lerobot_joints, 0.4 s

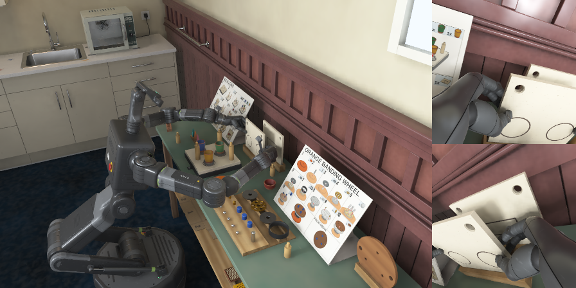R joints 96 48 -80 75 -50 31 -156, 706 -154 108, 0 91 -42, 100 0 -1, 4, tips 16 39 122, 26 58 124, 5 58 124, -10 42 57, -22 41 52. L joints 90 35 -69 96 34 -43 105, 702 24 135, 34 -77 -54, -94 -28 -19, 4, tips 16 -40 122, 24 -59 124, 6 -59 124, -10 -42 56, -22 -42 51. Torso joints 115. Base. Camera -83 -1591 1120, 30 81 -51, 93 -37 -4
{"right_j1.pos": 96.0, "right_j2.pos": 48.2, "right_j3.pos": -79.7, "right_j4.pos": 75.4, "right_j5.pos": -50.5, "right_j6.pos": 31.3, "right_j7.pos": -155.9, "right_grip.pos": 4, "right_thumb_x.pos": 16.3, "right_thumb_y.pos": 39.2, "right_thumb_z.pos": 122.1, "right_index_x.pos": 26.1, "right_index_y.pos": 57.5, "right_index_z.pos": 124.0, "right_middle_x.pos": 5.4, "right_middle_y.pos": 58.0, "right_middle_z.pos": 123.6, "right_ring_x.pos": -9.8, "right_ring_y.pos": 41.6, "right_ring_z.pos": 56.8, "right_little_x.pos": -21.6, "right_little_y.pos": 41.2, "right_little_z.pos": 51.6, "left_j1.pos": 90.3, "left_j2.pos": 34.6, "left_j3.pos": -68.9, "left_j4.pos": 96.2, "left_j5.pos": 34.1, "left_j6.pos": -43.0, "left_j7.pos": 105.2, "left_grip.pos": 4, "left_thumb_x.pos": 16.2, "left_thumb_y.pos": -40.1, "left_thumb_z.pos": 121.7, "left_index_x.pos": 24.4, "left_index_y.pos": -58.9, "left_index_z.pos": 124.0, "left_middle_x.pos": 5.6, "left_middle_y.pos": -58.8, "left_middle_z.pos": 124.4, "left_ring_x.pos": -10.2, "left_ring_y.pos": -41.6, "left_ring_z.pos": 56.4, "left_little_x.pos": -21.6, "left_little_y.pos": -41.5, "left_little_z.pos": 51.4, "t1.pos": 115.1, "forward.pos": 0.0, "left.pos": 0.0, "turn_left.pos": 0.0}

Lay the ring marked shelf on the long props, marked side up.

{"right_j1.pos": 99.8, "right_j2.pos": 48.7, "right_j3.pos": -80.7, "right_j4.pos": 76.4, "right_j5.pos": -51.6, "right_j6.pos": 32.6, "right_j7.pos": -152.2, "right_grip.pos": 0, "right_thumb_x.pos": 20.0, "right_thumb_y.pos": 72.5, "right_thumb_z.pos": 102.8, "right_index_x.pos": 20.4, "right_index_y.pos": 40.2, "right_index_z.pos": 115.8, "right_middle_x.pos": 5.1, "right_middle_y.pos": 40.8, "right_middle_z.pos": 114.4, "right_ring_x.pos": -10.6, "right_ring_y.pos": 42.4, "right_ring_z.pos": 55.6, "right_little_x.pos": -21.2, "right_little_y.pos": 41.2, "right_little_z.pos": 51.4, "left_j1.pos": 94.7, "left_j2.pos": 34.4, "left_j3.pos": -69.7, "left_j4.pos": 96.1, "left_j5.pos": 37.9, "left_j6.pos": -44.9, "left_j7.pos": 104.7, "left_grip.pos": 0, "left_thumb_x.pos": 20.1, "left_thumb_y.pos": -71.9, "left_thumb_z.pos": 102.9, "left_index_x.pos": 20.3, "left_index_y.pos": -41.3, "left_index_z.pos": 116.3, "left_middle_x.pos": 4.9, "left_middle_y.pos": -40.2, "left_middle_z.pos": 114.1, "left_ring_x.pos": -10.1, "left_ring_y.pos": -43.5, "left_ring_z.pos": 55.5, "left_little_x.pos": -21.1, "left_little_y.pos": -41.0, "left_little_z.pos": 51.7, "t1.pos": 115.1, "forward.pos": 0.0, "left.pos": -0.1, "turn_left.pos": 0.0}
